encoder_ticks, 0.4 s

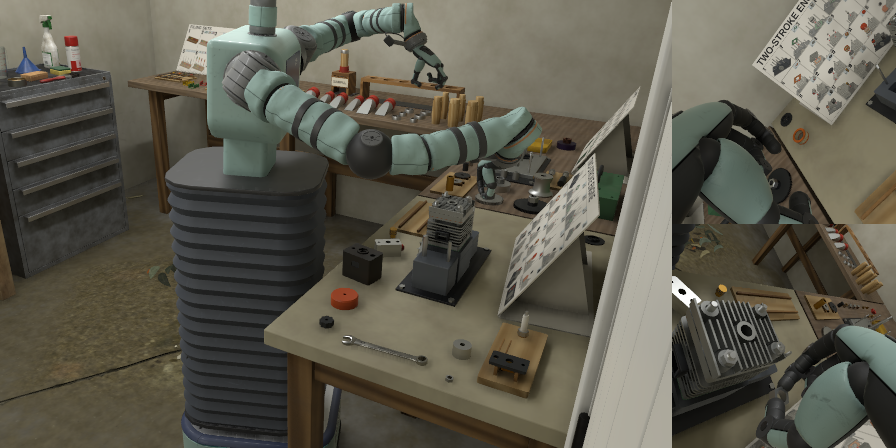R joints 61 42 -36 64 133 -111 -38, 540 -199 220, 0 0 -100, -17 99 0, 4, tips 15 27 91, 15 48 92, 5 38 53. L joints 65 85 -41 129 106 -82 63, 418 220 365, 0 -1 -100, -91 42 0, 25, tips 14 -14 91, 13 -65 92, 5 -37 62. Torso joints 323. Base. Camera 341 -1453 694, -9 91 -41, 99 11 3
2738,2525,1642,2775,3563,788,1618,4,15,27,91,15,48,92,5,38,53,2784,3012,1580,3516,3252,1116,2762,25,14,-14,91,13,-65,92,5,-37,62,323,0,0,2048

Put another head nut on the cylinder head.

2739,2524,1642,2772,3563,788,1617,0,15,34,88,16,41,87,5,38,53,2785,3011,1579,3514,3253,1114,2762,25,14,-14,91,13,-65,91,5,-37,61,323,-4,-6,2088
